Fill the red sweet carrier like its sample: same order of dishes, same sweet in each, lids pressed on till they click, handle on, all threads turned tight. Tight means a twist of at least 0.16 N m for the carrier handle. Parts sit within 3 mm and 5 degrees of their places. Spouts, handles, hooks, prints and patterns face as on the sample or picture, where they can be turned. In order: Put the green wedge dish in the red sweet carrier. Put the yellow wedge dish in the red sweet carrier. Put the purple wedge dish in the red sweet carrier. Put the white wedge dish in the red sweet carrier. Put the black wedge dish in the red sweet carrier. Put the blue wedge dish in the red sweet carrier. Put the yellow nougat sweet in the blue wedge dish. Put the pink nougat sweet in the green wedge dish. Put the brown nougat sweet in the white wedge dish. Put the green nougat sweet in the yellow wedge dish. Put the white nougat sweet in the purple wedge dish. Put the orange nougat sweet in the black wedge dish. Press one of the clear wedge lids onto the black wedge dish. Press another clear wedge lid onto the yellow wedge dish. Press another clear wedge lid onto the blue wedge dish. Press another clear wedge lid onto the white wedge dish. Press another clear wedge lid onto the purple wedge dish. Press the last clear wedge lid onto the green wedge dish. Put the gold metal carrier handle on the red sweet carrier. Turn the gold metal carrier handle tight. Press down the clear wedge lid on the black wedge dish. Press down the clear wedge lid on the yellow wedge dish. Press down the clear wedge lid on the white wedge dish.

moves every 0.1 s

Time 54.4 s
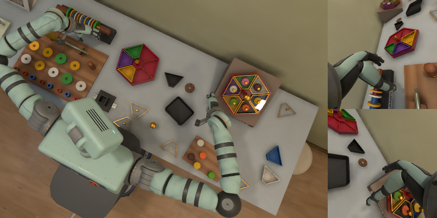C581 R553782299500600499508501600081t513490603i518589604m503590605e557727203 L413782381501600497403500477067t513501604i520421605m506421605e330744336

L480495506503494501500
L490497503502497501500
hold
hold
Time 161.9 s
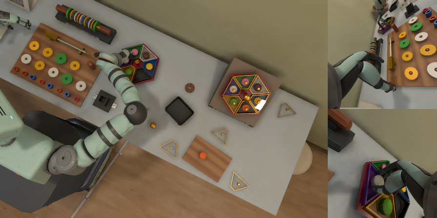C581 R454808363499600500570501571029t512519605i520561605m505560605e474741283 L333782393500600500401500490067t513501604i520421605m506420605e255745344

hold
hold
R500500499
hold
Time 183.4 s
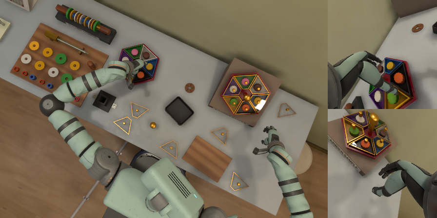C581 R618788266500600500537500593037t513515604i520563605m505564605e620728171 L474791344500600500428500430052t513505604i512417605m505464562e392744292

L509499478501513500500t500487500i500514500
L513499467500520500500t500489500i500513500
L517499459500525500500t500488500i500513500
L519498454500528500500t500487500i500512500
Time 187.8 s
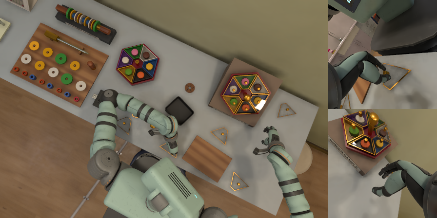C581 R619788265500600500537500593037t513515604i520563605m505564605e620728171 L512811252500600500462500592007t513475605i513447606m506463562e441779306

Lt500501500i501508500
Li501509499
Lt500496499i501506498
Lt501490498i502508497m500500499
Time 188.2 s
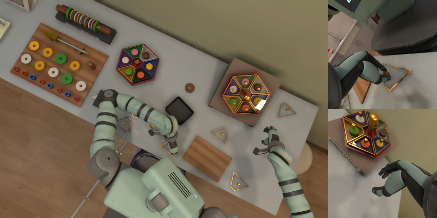C581 R619788265500600500537500593037t513515604i520563605m505564605e620728171 L512811253500600500462500592005t513476605i513454606m506463562e441779306

Lt501485496i502510496m500500497
Lt501489497i501505497
Lt501491498i500503498m500500497
Lm500500497
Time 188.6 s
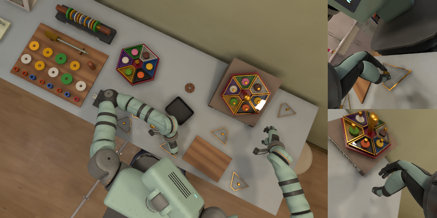C581 R619788265500600500537500593037t513515604i520563605m505564605e620728171 L512811253500600500462500592003t513474605i514453606m506463559e441779306

hold
Lt501493498i501506498m500500497
L499499499
L499498499
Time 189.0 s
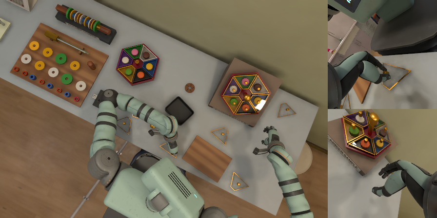C581 R619788265500600500537500593037t513515604i520563605m505564605e620728171 L512811253500600500462500592003t513474605i514453606m506463556e441779306

L499491499
L499481500
L499467500
L497456503500499500500
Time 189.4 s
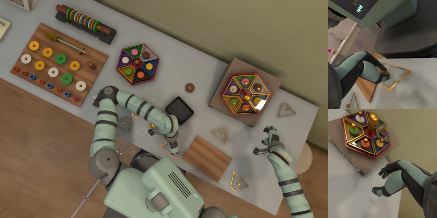C581 R619788265500600500537500593037t513515604i520563605m505564605e620728171 L512800253500600500462500592003t513473605i514452606m506463555e443773308

L491457518500495501500t501493498i501507498e487470508
L484464534500490500500t501491498i501509497
L479479546499487500500t501490497i501510496m500500499
L475492553500485500500t502489497i502511496m500500498
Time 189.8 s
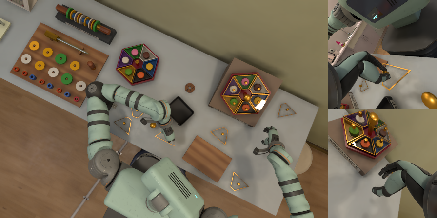C581 R619788265500600500537500593037t513515604i520563605m505564605e620728171 L506788269500600499447501585003t513473604i513453606m506463555e431761310

L474498556500484500500t501488496i502512495
L475500556500484501500t501487496i502513495
L475500557500484501500m500499499
L474500557501484500500t502487496
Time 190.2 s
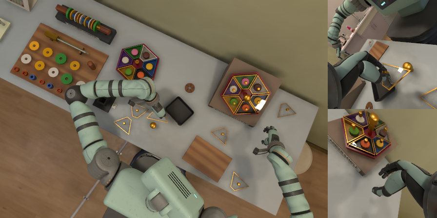C581 R618788265500600500537500593037t513515604i520563605m505564605e620728171 L495788294500600499429501570003t513473604i513453606m506462553e411757304

L474500557501484500500
L474500557501484501500
L474500557501484501500
L474500556501484501500
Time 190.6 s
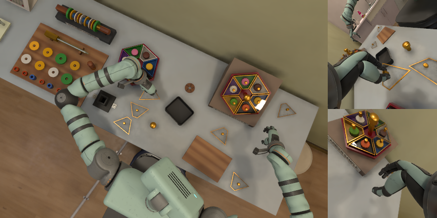C581 R618788266500600500537500593037t513515604i520563605m505564605e620728171 L485788319500600499414501551003t513473604i513453606m506462553e403753300

L475500556501484500500
L475502555501484500500
L479514546501487501500
L484525533501490501500
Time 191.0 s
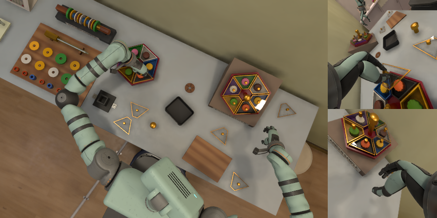C581 R618788266500600500537500593037t513515604i520563605m505564605e620728171 L476792341501600499405501532003t513473604i513453606m506462553e403754300

L490526518501494501500
L496520506
L498511500t502489496i502511496
Lt501492498i501507498
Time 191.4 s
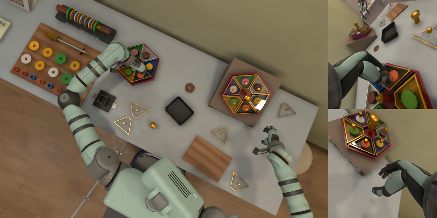C581 R618788266500600500537500593037t513515604i520563605m505564605e620728171 L474799344500600499404500529003t513473604i513453606m506462553e403758300

Lt501494498i501506498m500501501
hold
Lm500501502
hold
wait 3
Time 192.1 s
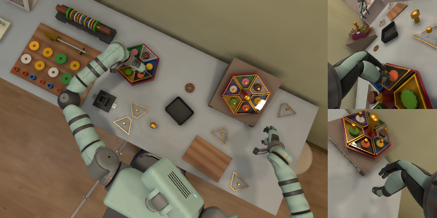C581 R618788266500600500537500593037t513515604i520563605m505564605e620728171 L474799344500600500404500529003t513473604i513452606m506463555e403758300

L501498499
hold
hold
hold
L499500498499502500500
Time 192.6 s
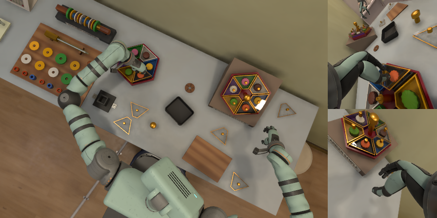C581 R618788266500600500537500593037t513515604i520563605m505564605e620728171 L474799344500600500404500529003t513473604i513452606m506463555e404758300

L500501499498503500500
L500503500497503500500
L500506499498503500500
L499507499
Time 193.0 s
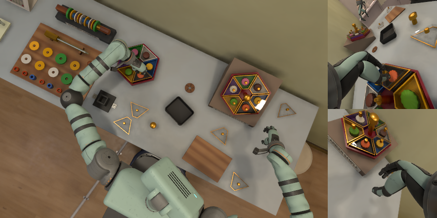C581 R618788266500600500537500593037t513515604i520563605m505564605e620728171 L474801344500600496406501533003t513473604i513452606m506463555e406760301

L499505499
hold
hold
L500500499
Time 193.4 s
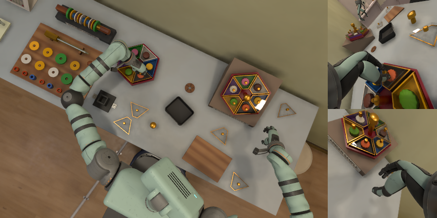C581 R618788265500600500537500593037t513515604i520563605m505564605e620728171 L474803344500600496406501534003t513473604i513453606m506463555e406761301

Lt500492498
Lt500490498i501508498
L499504499t501489497i502509497m500500499
L499507499t501488496i502510496m500499498
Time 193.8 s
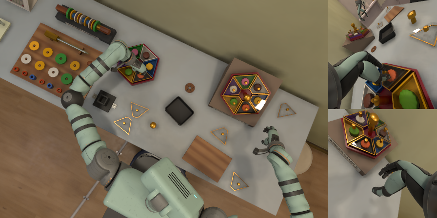C581 R618787265500600500537500593037t513515604i520563605m505564605e620728171 L474803344500600497406501533003t513473604i514453606m506463555e406761301

L499511499t501486496i502511496
L499514499t501487496i502513495
L499514499
hold
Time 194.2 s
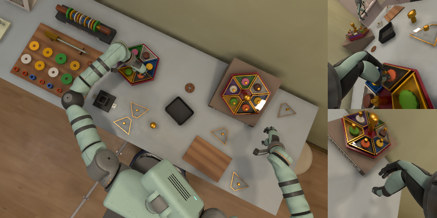C581 R619788265500600500537500593037t513515604i520563605m505564605e620728172 L475803344500600497406501533003t513474604i514454605m506462553e406761301

hold
L498514500
L498513500
L498506500
L498500500t501489497i502509496
L498499500t500496499i500503499
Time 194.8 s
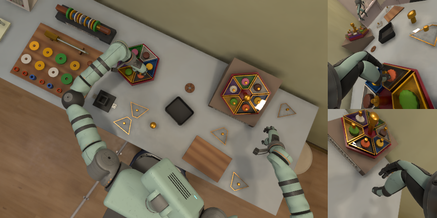C581 R619788266500600500537500593037t513515604i520563605m505564605e620728172 L475803344499600496406501534003t513474604i514454605m506462553e406761301

Lt500501500i500499500
L499499499500500500500t499502500
L499499499t500503500i500498500
Lt500503500i500498500
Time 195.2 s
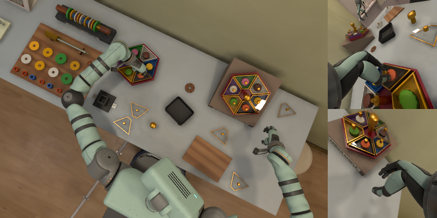C581 R618787266500600500537500593037t513515604i520563605m505564605e620728171 L474803344499600496406501534006t513476604i514452606m506462553e406761301

Lt500505500i499493500m500500501
Li499491500m500499503
Li499491499m500500504
Li499493499m500502506
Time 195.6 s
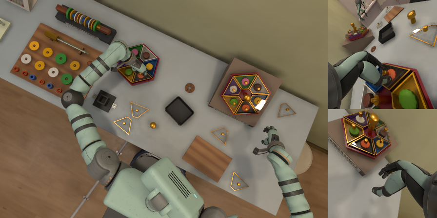C581 R618787266500600500537500593037t513515604i520563605m505564605e620728171 L474803344499600496406501534014t513480604i513444605m506462556e406761301

L500498499i500498500
L500492499i500501501m499501504
L501484498t500499500i500503501m499500503
L506474494500499500500t500498500
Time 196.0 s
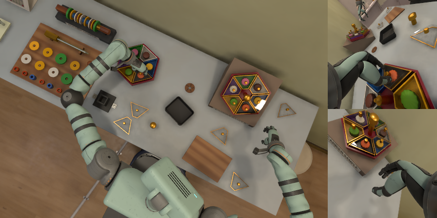C581 R618787266500600500537500593037t513515604i520563605m505564605e620728171 L475800344499600496406501534015t513480604i513442606m505464561e406759301

L513468489500498500500t500497500
L527477479501496500500
L540490470501493500500
L546497466500492500500
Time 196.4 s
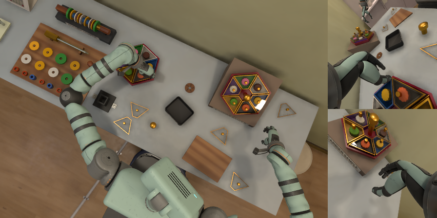C581 R618787265500600500537500593037t513515604i520563605m505564605e620728171 L486791335499600497404500527011t513478604i513444606m505464562e407756302

L547498466500493499500
L547499465500493499500
L547499465500492499500
L547499465500492499500
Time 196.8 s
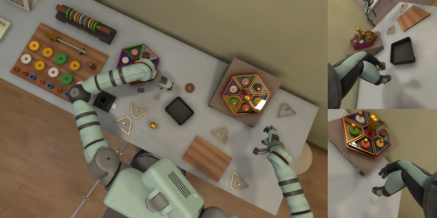C581 R618788266500600500537500593037t513515604i520563605m505564605e620728171 L507791320499600497401499516011t513477604i513444606m505464562e415757306

L547498465501493499500
L547498465501493499500
L547499466500493499500
L547499466500492499500
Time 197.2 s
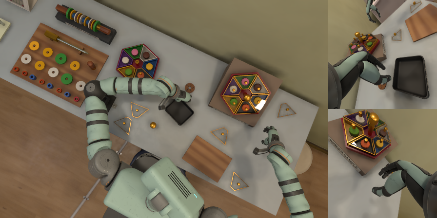C581 R619788266500600500537500593037t513515604i520563605m505564605e620728171 L527791305500600498400500505011t513477604i513444606m505464562e432758311

L547499465501492499500
L547499465501493499500
L547499465501493499500
L547499465501492500500
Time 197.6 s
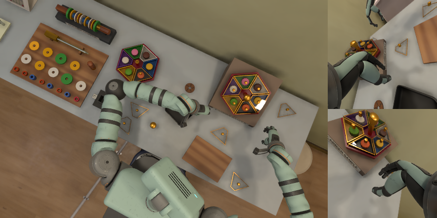C581 R619788265500600500537500593037t513515604i520563605m505564605e620728171 L548791290500600499400500494011t513477604i513444606m505464562e455757311

L547498465501492499500
L546499466501493499500
L544502467500493499500
L537512472500494499500
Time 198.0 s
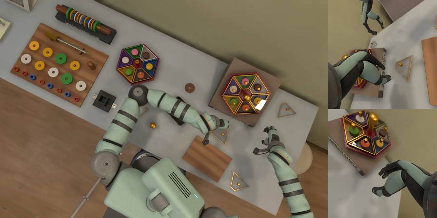C581 R619788265500600500537500593037t513515604i520563605m505564605e620728171 L568791275500600499402500482011t513477604i513444606m505464562e478754304

L527520479501495499500
L515521488
L504517496
L499509499
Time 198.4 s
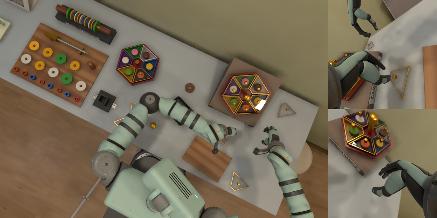C581 R619788265500600500537500593037t513515604i520563605m505564605e620728171 L576800269500600500402500478011t513477604i513444606m505464562e487759298

hold
hold
hold
hold
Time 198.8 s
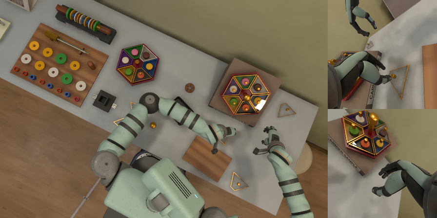C581 R619788265500600500537500593037t513515604i520563605m505564605e620728171 L576801269500600500402500478011t513477604i513444606m505464562e486760298

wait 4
L498498500
hold
hold
hold
L499504500
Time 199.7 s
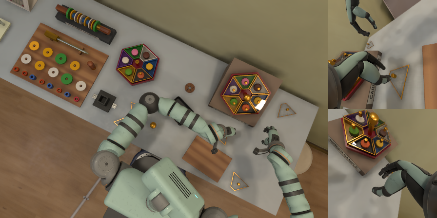C581 R619788265500600500537500593037t513515604i520563605m505564605e620728171 L576801270500600500402501478011t513477604i513444606m505464562e486760298

L499509501
L498514501
L498518500499500501500
L499516500
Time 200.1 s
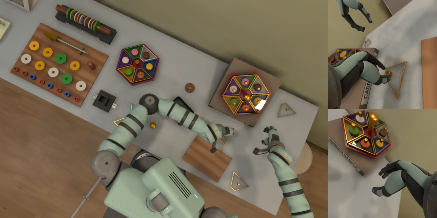C581 R619788265500600500537500593037t513515604i520563605m505564605e620728171 L576808270499600500402499478011t513477604i513444606m505464562e486764297

L499511500
L499505500
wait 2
Lt499498500i500504500
Lt499496500i500506500
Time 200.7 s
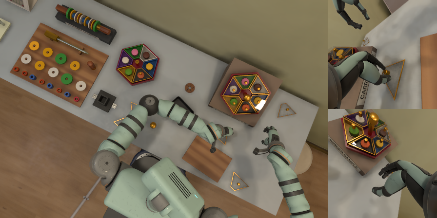C581 R619788265500600500537500593037t513515604i520563605m505564605e620728171 L576811270500600499402499478010t513477604i513444606m505464562e486766297

Lt500496500
Lt500496500i501507499
Lt500501500i501508500
hold
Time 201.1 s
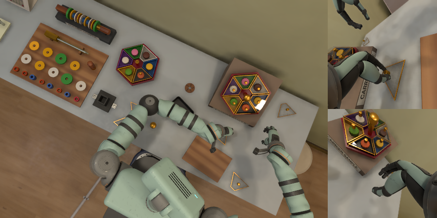C581 R619788265500600500537500593037t513515604i520563605m505564605e620728171 L576811270500600499402500478005t512475605i513450606m505464562e486766297

Li501508499
Lt500493499i501508498
L498499499t501487497i502510496m500500498
Lt501483495i502512494m501500497
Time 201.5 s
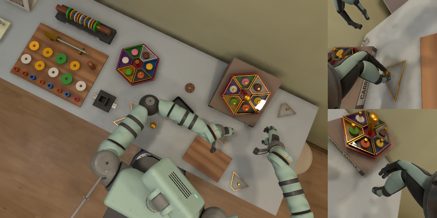C581 R619788265500600500537500593037t513515604i520563605m505564605e620728171 L576811270499600499402499478003t512475605i514454606m505464562e486766297

Lt502485495
Lt502488497i502511496m500500497
Lt502490497i502510496m500500497
Lt501489497i502511496
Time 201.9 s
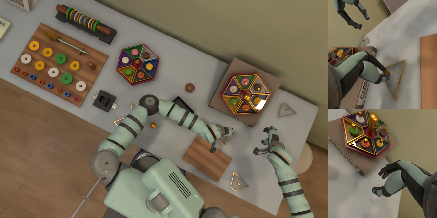C581 R619788265500600500537500593037t513515604i520563605m505564605e620728171 L576811270500600499402499478003t513474605i514454606m505463557e486766297

Lt501487496i502513495m500500497
L499498500i502512496
L499491500i502513495m500500498
L499481500t501488497i502511496m500500498
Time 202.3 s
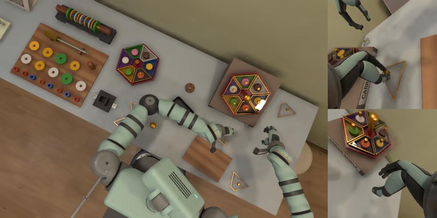C581 R619788265500600500537500593037t513515604i520563605m505564605e620728171 L576808270499600500402499478002t512474604i513454606m505463555e486765297

L498467500t501492498i501508497
L495456501t501493499i501506498m500499499
L483455509m500499500
L469462520t501492498i501507497m500500501
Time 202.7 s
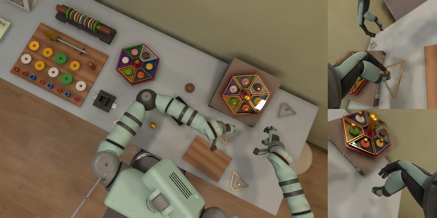C581 R619788265500600500537500593037t513515604i520563605m505564605e620728171 L571791273500600500402500478003t512474605i513453606m505462554e483755301

L457478528t501491497i501509497
L449492532500500500500t502490497i502510496m500500499
L447498533500501500500t502489497i502512496
L448499533t501488496i502513495
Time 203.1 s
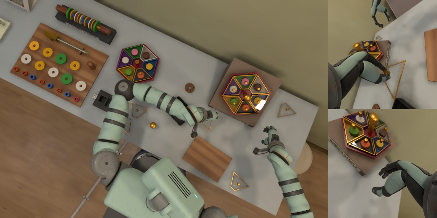C581 R618788266500600500537500593037t513515604i520563605m505564605e620728171 L550788288501600500402501479003t513473605i513453606m505463553e462753310

L448500533t501487496i502514495
L447500533
L447499534t502487496
L447499534
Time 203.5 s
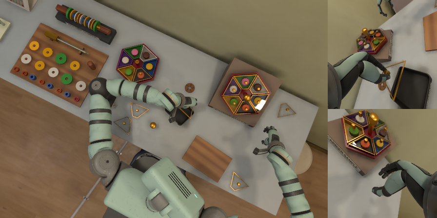C581 R619788265500600500537500593037t513515604i520563605m505564605e620728171 L528788303501600500402501479002t512473604i513454606m505463553e436753312

L447500534
L447500533500501501500
L448500533
L448499533
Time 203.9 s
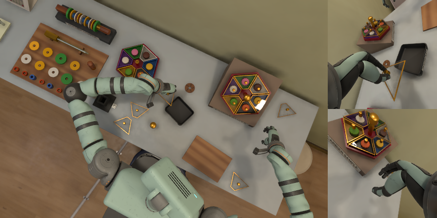C581 R618788266500600500537500593037t513515604i520563605m505564605e620728171 L505788318500600500402500480002t513473604i513454606m505463553e412750305

L448499533
L448499533
L449499533
L449499533500501500500
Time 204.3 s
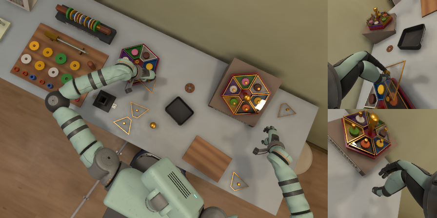C581 R618788266500600500537500593037t513515604i520563605m505564605e620728171 L483788333501600500402500480002t513473604i513454606m505463553e397745296

L448499533
L450500532
L457508527
L466517521
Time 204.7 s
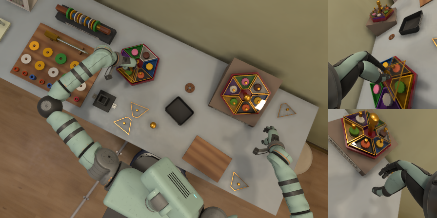C581 R618787266500600500537500593037t513515604i520563605m505564605e620728171 L463791347501600499402501481002t513473604i513454606m505463553e391744290

L480519512
L492517504
L499509500501500501500t501489497i502511496
Lt501493498i501507497
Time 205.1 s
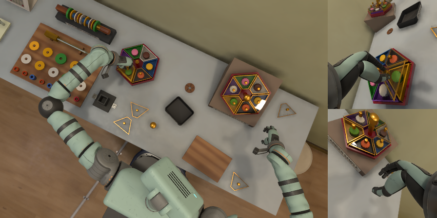C581 R618788266500600500537500593037t513515604i520563605m505564605e620728171 L459797349500600500402500481002t513473605i513453606m505463553e390747290

Lt501494498i501506498m500500501
Li501507498
Lm500500502
hold
hold
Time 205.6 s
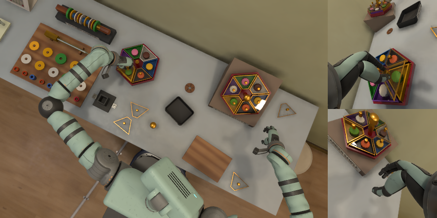C581 R618788266500600500537500593037t513515604i520563605m505564605e620728171 L459797349500600500402500481003t513474604i513453606m505463555e390747290

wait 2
L500499498
hold
L500498498
hold
L500498499
L500499499
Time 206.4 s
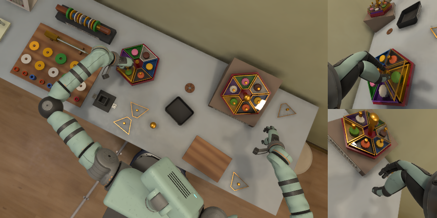C581 R618788266500600500537500593037t513515604i520563605m505564605e620728171 L459797349500600500402500481003t513474604i513453606m505463555e390746290

L499503499499500500500
L499507499498500500500
L499509500498500499500
L499508499
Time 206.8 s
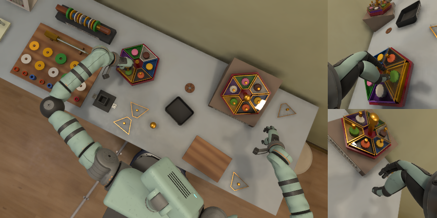C581 R618788266500600500537500593037t513515604i520563605m505564605e620728171 L459801349501600497402500481003t513474604i513453606m505463555e391748291

L499507499
L500505499
L500503499
hold
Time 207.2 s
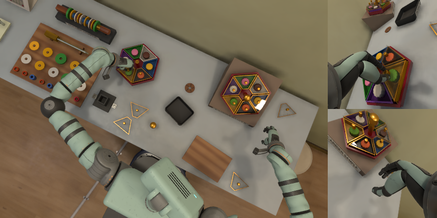C581 R618787265500600500537500593037t513515604i520563605m505564605e620728171 L459803349501600498402500481003t512474604i513454606m505463555e391750291

Lt501491498i501507497
Lt501490498i501509497m500500499
Lt501488497i502511496
L500504499t501487496i502512496m500500498
